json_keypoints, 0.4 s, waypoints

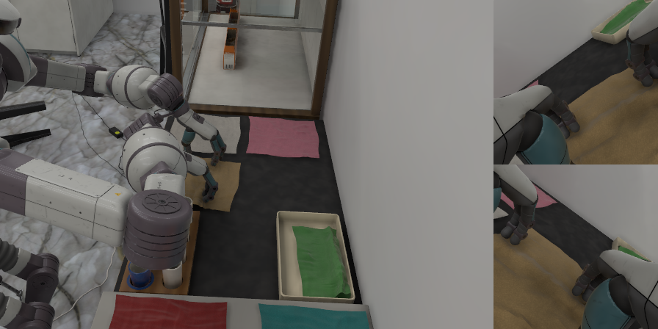R 606 -14 30, 1 0 -100, 99 -17 1, 62, tips 22 17 153, 30 99 155, 6 100 154. L 664 160 29, 0 0 -100, -95 31 0, 56, tips 21 -20 153, 30 -97 155, 6 -96 154. Base. Camera 483 -1104 927, 21 79 -58, 97 -22 5
{"right": {"points": [605.6, -13.5, 149.8, 566.0, -7.0, 29.5, 646.5, -20.8, 30.0], "thumb": [21.8, 17.3, 153.1], "index": [29.7, 98.6, 154.6], "middle": [5.8, 100.2, 154.4]}, "left": {"points": [663.5, 160.4, 149.4, 627.5, 171.7, 29.3, 699.7, 148.5, 29.4], "thumb": [21.1, -20.0, 153.5], "index": [29.6, -96.7, 154.9], "middle": [5.9, -96.0, 154.3]}, "base": [0.0, 0.0, 0.000]}

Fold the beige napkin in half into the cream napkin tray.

{"right": {"points": [608.2, -13.6, 151.3, 573.2, -7.9, 31.1, 644.6, -20.1, 31.5], "thumb": [21.6, 21.7, 153.1], "index": [29.7, 94.9, 154.7], "middle": [5.9, 96.1, 154.4]}, "left": {"points": [669.6, 159.3, 151.4, 635.4, 170.0, 31.3, 704.3, 147.9, 31.5], "thumb": [21.2, -20.7, 152.5], "index": [29.6, -94.2, 154.9], "middle": [5.8, -94.0, 154.3]}}
